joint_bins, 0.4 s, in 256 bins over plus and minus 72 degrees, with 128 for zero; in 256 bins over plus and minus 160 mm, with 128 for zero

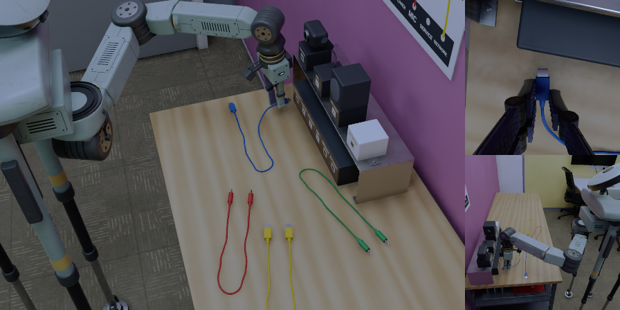R joints -68 101 83 102 82 90 134, 731 142 43, 11 2 -99, 19 -98 0, 15. Torso joints 579. Base. Camera 388 -1043 1081, 12 69 -71, 97 -23 -6

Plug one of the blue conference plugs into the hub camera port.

130 127 127 125 127 128 142 0 128 128 128 128
